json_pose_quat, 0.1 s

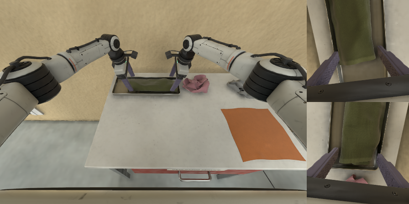R 674 -112 852, 18 18 -97, 98 -2 18, 98. L 674 131 852, 17 -18 -97, -99 -1 -17, 99. Base. Head 0 52. Camera 145 0 1331, 62 0 -79, 0 -100 0
{"right": {"position": [0.674, -0.112, 0.852], "rotation": [0.002, -0.704, -0.699, -0.127], "gripper": 0.098}, "left": {"position": [0.674, 0.131, 0.852], "rotation": [0.002, 0.700, -0.703, 0.123], "gripper": 0.099}, "base": [0.000, 0.000, 0.000], "head": [0.002, 0.907]}

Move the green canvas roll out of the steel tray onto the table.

{"right": {"position": [0.674, -0.112, 0.843]}, "left": {"position": [0.674, 0.131, 0.844]}, "head": [0.002, 0.908]}
